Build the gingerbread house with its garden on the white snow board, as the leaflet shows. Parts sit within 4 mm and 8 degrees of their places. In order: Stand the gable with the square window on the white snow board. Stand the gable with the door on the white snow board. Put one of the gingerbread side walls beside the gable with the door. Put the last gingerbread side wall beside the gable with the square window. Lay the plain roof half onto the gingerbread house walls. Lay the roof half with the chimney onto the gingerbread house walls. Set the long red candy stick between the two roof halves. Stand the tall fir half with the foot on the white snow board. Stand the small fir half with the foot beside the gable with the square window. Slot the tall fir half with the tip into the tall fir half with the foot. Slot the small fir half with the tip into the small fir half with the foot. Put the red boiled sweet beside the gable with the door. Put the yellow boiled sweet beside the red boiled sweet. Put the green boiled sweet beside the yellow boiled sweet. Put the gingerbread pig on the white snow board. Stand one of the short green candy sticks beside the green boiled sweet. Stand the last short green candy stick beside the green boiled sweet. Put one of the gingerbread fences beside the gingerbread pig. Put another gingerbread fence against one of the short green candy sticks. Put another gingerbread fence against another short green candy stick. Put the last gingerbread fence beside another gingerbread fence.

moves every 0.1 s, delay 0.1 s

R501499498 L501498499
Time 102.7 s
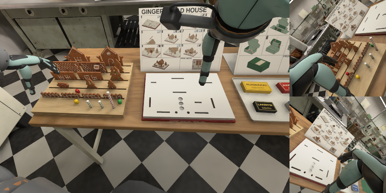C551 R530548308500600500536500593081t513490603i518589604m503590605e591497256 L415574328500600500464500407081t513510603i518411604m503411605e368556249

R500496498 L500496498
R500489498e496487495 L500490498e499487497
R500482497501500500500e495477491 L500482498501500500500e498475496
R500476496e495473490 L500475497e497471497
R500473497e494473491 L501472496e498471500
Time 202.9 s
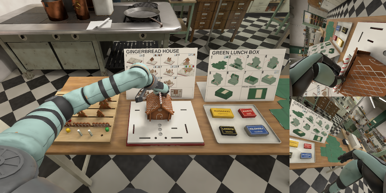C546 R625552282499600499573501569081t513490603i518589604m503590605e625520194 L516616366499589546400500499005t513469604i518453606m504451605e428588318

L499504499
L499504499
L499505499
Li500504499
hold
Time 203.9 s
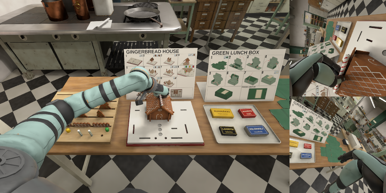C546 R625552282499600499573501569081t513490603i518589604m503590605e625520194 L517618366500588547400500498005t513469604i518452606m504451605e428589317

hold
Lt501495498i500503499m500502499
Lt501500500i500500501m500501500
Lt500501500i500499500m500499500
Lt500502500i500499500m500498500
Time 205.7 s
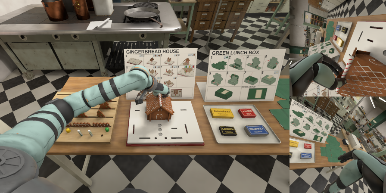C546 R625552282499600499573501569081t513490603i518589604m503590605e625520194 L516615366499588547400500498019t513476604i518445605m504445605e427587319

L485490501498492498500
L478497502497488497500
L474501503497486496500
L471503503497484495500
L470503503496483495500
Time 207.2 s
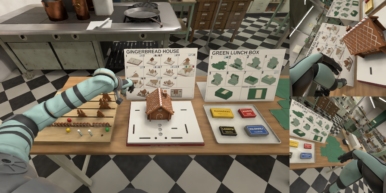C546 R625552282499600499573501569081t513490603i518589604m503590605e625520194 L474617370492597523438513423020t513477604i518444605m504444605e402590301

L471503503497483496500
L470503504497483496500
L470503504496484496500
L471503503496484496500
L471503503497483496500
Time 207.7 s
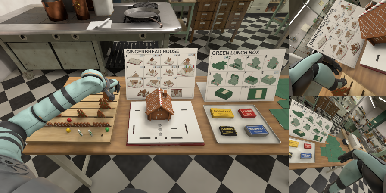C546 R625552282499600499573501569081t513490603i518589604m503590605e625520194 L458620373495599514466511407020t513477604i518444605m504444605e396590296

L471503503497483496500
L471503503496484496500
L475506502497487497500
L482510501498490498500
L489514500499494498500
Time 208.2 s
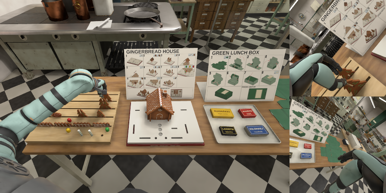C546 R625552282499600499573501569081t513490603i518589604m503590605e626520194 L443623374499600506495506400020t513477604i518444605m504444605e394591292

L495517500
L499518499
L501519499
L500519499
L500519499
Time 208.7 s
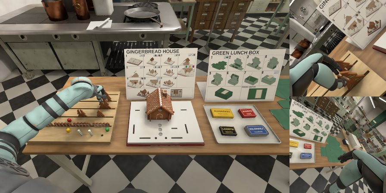C546 R625552282499600499573501569081t513490603i518589604m503590605e626520194 L441634374501600506499506400020t513477604i518444605m504444605e395595289

L500518499
L500516499
L500511499
L500504499500499500500
hold
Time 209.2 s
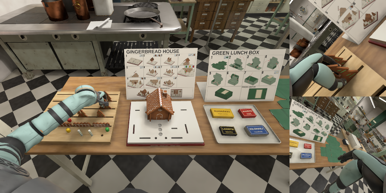C546 R625552282499600499573501569081t513490603i518589604m503590605e626520194 L441643374501600506499506400020t513477604i518444605m504444605e397599288

hold
Lt500498500i500502500m500502500
L499499499t500496500i500505500m500505500
hold
Lt500496500i500505500m500505500
Lt500497500i500505500m500505500
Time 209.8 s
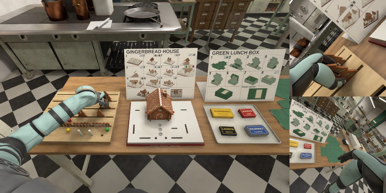C546 R625552282499600499573501569081t513490603i518589604m503590605e626520194 L441643374500600506499506400012t513473604i518448605m504449605e397599288

Lt500497500i500505500m500505500
Lt500497500i500505500m500505500
Lt500496500i499505500m500505500
Lt500499500i499502500m500500499
Lt500495498i499503498m500501499
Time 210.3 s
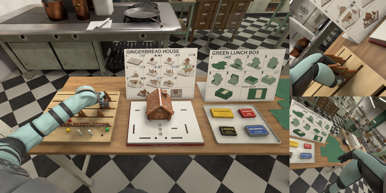C546 R625552282499600499573501569081t513490603i518589604m503590605e626520194 L441643374500600506499506400004t513471605i518455606m504455606e397599288

Lt501491496i500505497m500502498
Lt501490496
Lt501490497i500506498m500504499
hold
Lm500504498
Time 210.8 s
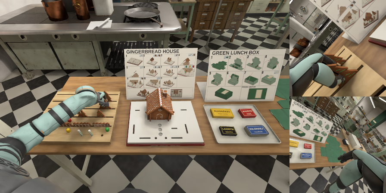C546 R625552282499600499573501569081t513490603i518589604m503590605e626520194 L441643374500600506499506400002t513469604i518455605m504454605e397599288

Lt501491497
hold
L500496499
L500487499
L500476499
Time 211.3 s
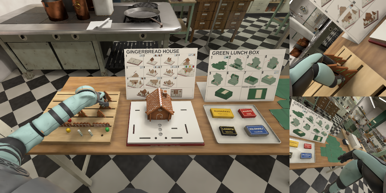C546 R625552282499600499573501569081t513490603i518589604m503590605e626520194 L441642374501600506499506400002t513469604i518455605m504455605e397598288

L501467499
L504460499
L510454499
L518452499
L529457498
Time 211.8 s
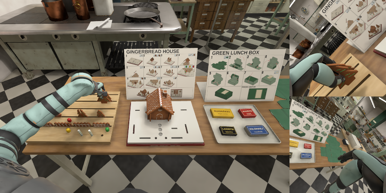C546 R625551282499600499573501569081t513490603i518589604m503590605e626520194 L445621374500600506499506400002t513469604i518455605m504455605e396591295

L539465498
L546475498
L550482497
L551486497
L552488497
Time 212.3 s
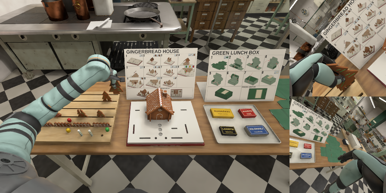C546 R625552282499600499573501569081t513490603i518589604m503590605e625520194 L468607373500600506499506400002t513469604i518455605m504455605e412590310

L552489497
L552489497
L551488497
L551488497
L551489497
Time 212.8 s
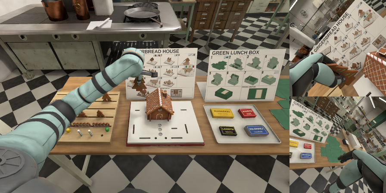C546 R625552282499600499573501569081t513490603i518589604m503590605e625520194 L497601373500600505499505400002t513469604i518455605m504455605e437589320

L551489497500499499500
L551488497
L551489497
L550491497
L549495497
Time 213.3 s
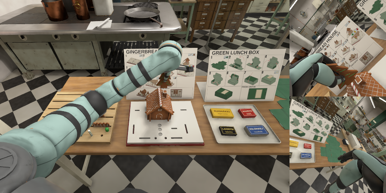C546 R625552282499600499573501569081t513490603i518589604m503590605e625520194 L527596372500600505500505400002t513469604i518455605m504455605e464581323

L544507497501500499500
L537519498
L527528499
L518534499
L511537499e508504493
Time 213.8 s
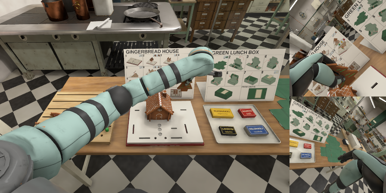C546 R625552282499600499573501569081t513490603i518589604m503590605e625520194 L548605371500600505501505400002t513469604i518455605m504455605e479578318

L506537500e506505494
L503536500e505508493
L501535499e505509493
L500533499e505508493
L499529499
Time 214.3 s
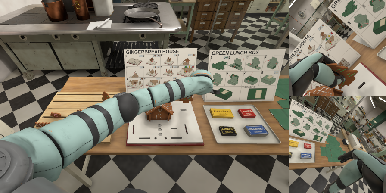C546 R625552282499600499573501569081t513490603i518589604m503590605e625520194 L552626371500600505501505400002t513469604i518455605m504455605e483582315

L498521500
L498512500
L498505499
L498500499
hold
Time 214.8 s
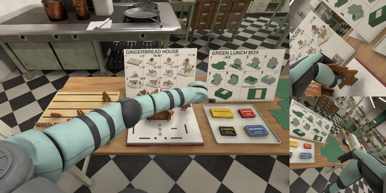C546 R625552282499600499573501569081t513490603i518589604m503590605e625520194 L552635371501600505501505400002t513469604i518455605m504455605e484583313

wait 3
L498498499
L497498499
hold
Lt500491497m500503499
hold
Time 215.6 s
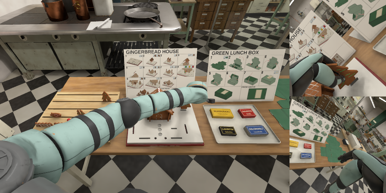C546 R625552282499600499573501569081t513490603i518589604m503590605e625520194 L552635371501600506501506400002t513469604i518455605m504455605e483584313

hold
L499500499
L499502499501501500500
L498503499502501499500
L498504499
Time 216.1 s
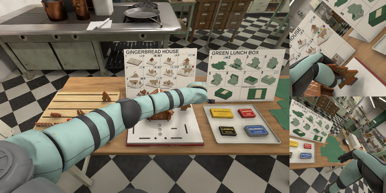C546 R625552282499600499573501569081t513490603i518589604m503590605e625520194 L552636371501600506500506400002t512469604i518455605m503454605e483584313

L499504499501501499500
L499504499
L499504499
L498503499
L498504500
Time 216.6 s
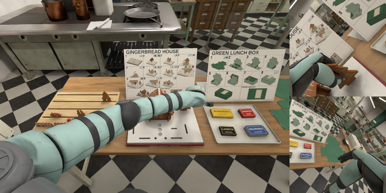C546 R625552282499600499573501569081t513490603i518589604m503590605e625520194 L552639371502600508499508400002t512469604i518455605m503454605e483585312

L498506500
L498497499
hold
hold
hold
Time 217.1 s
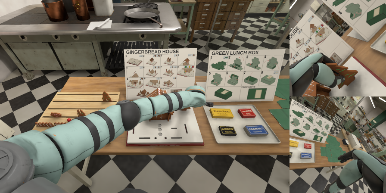C546 R625552282499600499573501569081t513490603i518589604m503590605e625520194 L552639371502600508499508400002t512469604i518455605m503454605e483585312

L498498499
hold
L498497499
L498493500501499500500
L498491500502498500500
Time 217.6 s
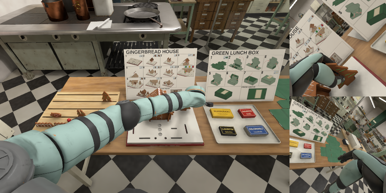C546 R625552282499600500573501569081t513490603i518589604m503590605e625520194 L552639371502600508499508400002t512469604i518455605m503454605e483585313

L499493499502497500500
L499496499502497500500
hold
hold
hold
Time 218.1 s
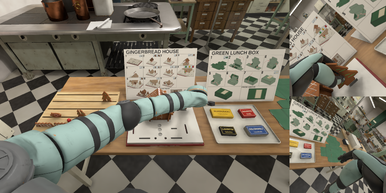C546 R625552282499600499573501569081t513490603i518589604m503590605e625520194 L552637371501599511503511401002t512469604i518455605m503454605e483585312

hold
L498500499499500499500
L498502498498500498500i499507497m500505497
L499503498
L499504499
L498504499
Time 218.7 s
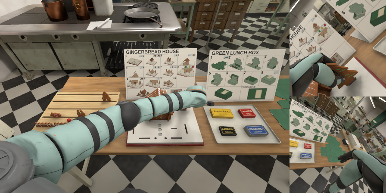C546 R625552282499600499573501569081t513490603i518589604m503590605e625520194 L552638371503600509503509400002t512469604i518455605m503455605e484586312

L498504499
L498504499
L498504499
L499504499
L499503499
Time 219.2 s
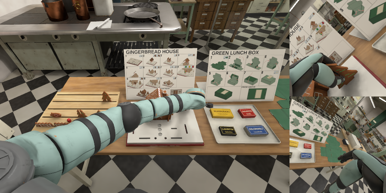C546 R625552282499600499573501569081t513490603i518589604m503590605e625520194 L552642371503600509503509400002t512469604i518455605m503455605e484586311

hold
L498499499
hold
hold
Lt501494498i500504498m501503499
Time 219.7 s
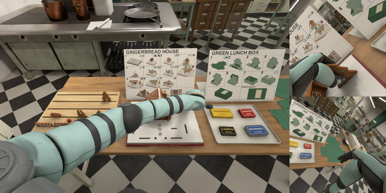C546 R625552282499600499573501569081t513490603i518589604m503590605e625520194 L552643371503600509503509400002t512469604i518455605m503455605e485586311

Lt500498500i500501500m500501500
Lt500501500i500499500m500499500
Lt500501500i500499500m500499500
Lt500502500i500498500m500498500
Lt500502500i500497500m500497500
Lt500503500
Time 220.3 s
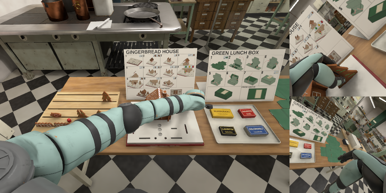C546 R625552282499600499573501569081t513490603i518589604m503590605e625520194 L552643371503600509503509400007t512472604i518453605m503452605e485586311

Lt500501500i500496500m500496500
Lt501500500
Lt501500500i500497500
hold
hold
L498497499t500501500m500499500
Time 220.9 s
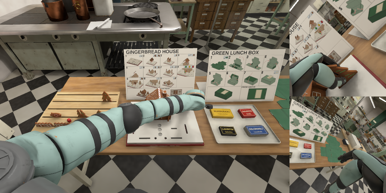C546 R625552282499600499573501569081t513490603i518589604m503590605e625520194 L552643371503600509503509400013t513473604i518448605m503448605e485586311

L498489499t500504500i500496500m500496500
L499481499
L499476499
L498472500
L498471499
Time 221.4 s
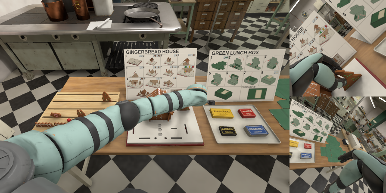C546 R625552282499600499573501569081t513490603i518589604m503590605e625520194 L552633371503600509503509400020t512477604i518444605m503444605e482585313

L499470499e496491507
L496466499e495490509
L491462499e491493508
L479463498e481500509
L466468497499501500500e471506509
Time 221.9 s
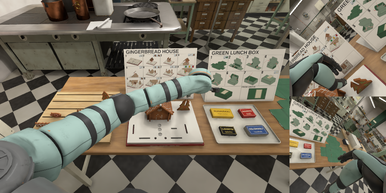C546 R625552282499600499573501569081t513490603i518589604m503590605e625520194 L547614370503599509503509400020t512477604i518444605m503444605e475583318

L455480496e462513507
L448493496
L446502496499500501500
L447505496
L448506496e454512495
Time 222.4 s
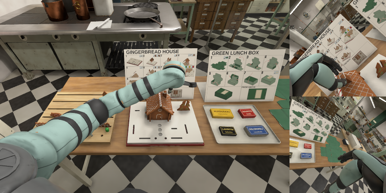C546 R625552282499600499573501569081t513490603i518589604m503590605e625520194 L521611368504600509502509400020t512477604i518444605m503444605e452592318

L447506496499500502500e453508494
L446506495e453506491
L446506496
L446506496
L447506496499500501500
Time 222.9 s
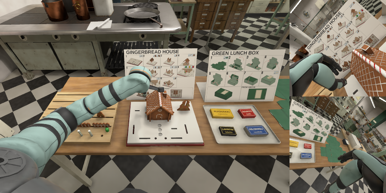C546 R625552282499600499573501569081t513490603i518589604m503590605e625520194 L492614366502600508501508400020t512477604i518444605m503444605e425595312

L447506495
L448506495
L448505496499500501500
L448505496
L448505496
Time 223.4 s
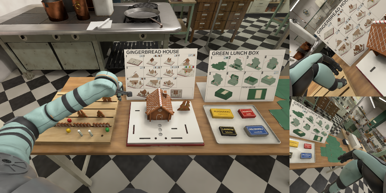C546 R625552282499600499573501569081t513490603i518589604m503590605e625520194 L463618364501600507501507400020t512477604i518444605m503444605e400590300

L448505496499501500500
L448505495
L448505495500500501500
L449506496
L450507496500500501500
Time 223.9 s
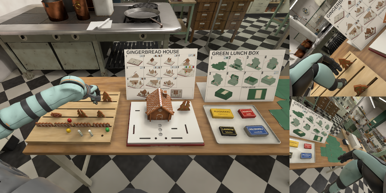C546 R625552282499600499573501569081t513490603i518589604m503590605e626520194 L435621362501600506499506400020t512477604i518444605m503444605e382579282

L453509496
L458512496
L468517497499500501500
L478521498
L488523498
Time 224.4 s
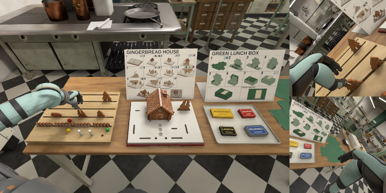C546 R625552282499600499573501569081t513490603i518589604m503590605e626520195 L415630360500600505499505400020t512477604i518444605m503444605e376575272

L497522498
L500521499
L500521499
L501519499
L501516499
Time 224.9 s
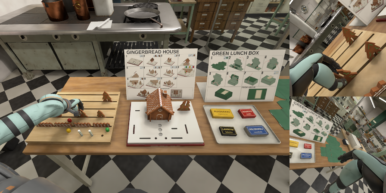C546 R625552282499600499573501569081t513490603i518589604m503590605e626520194 L414643360500600505499505400020t512477604i518444605m503444605e379584271

L500509499
hold
hold
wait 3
L501498499
hold
